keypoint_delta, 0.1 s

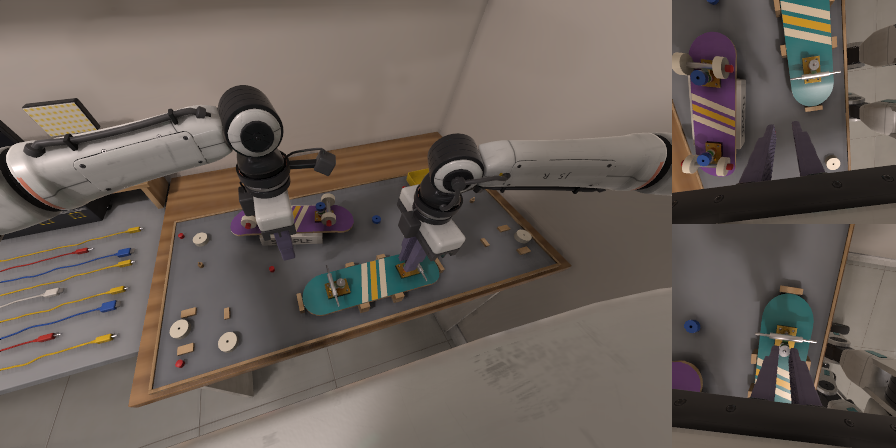R 156 462 261, 0 100 0, 28 0 -96, 16. L -97 403 261, 0 100 0, 28 0 -96, 26. Base. Camera 1349, 0 79 62, 100 0 0

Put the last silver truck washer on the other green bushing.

R500503500502500493498500507 L500500500 B500500500
